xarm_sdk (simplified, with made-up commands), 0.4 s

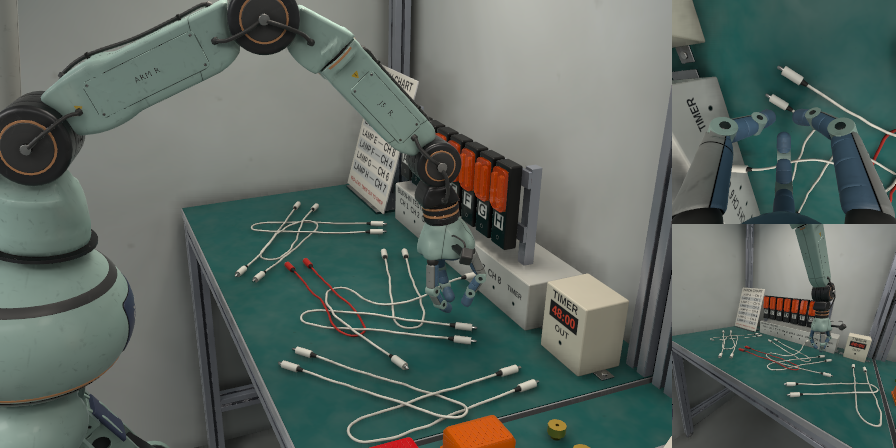R 593 -164 57, 14 -10 -98, -80 58 -17, 24, tips 0 -20 147, 17 10 147, -17 10 146. Base. Camera 23 -1136 681, 32 86 -40, 94 -35 -2
arm.set_servo_cartesian([592.6, -164.1, 56.5, -170.0, 0.2, -126.1])
arm.set_gripper_position(141)
arm.move_thumb(0.0, -19.7, 146.6)
arm.move_index(17.4, 9.9, 146.8)
arm.move_middle(-17.1, 9.7, 146.1)
base.move(0.0, 0.0, 0.0)

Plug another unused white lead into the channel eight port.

arm.set_servo_cartesian([596.7, -168.4, 46.6, -169.9, 0.2, -126.0])
arm.set_gripper_position(142)
arm.move_thumb(0.0, -20.2, 146.6)
arm.move_index(17.5, 9.6, 146.1)
arm.move_middle(-17.5, 9.8, 146.3)
base.move(0.1, -0.1, 0.0)
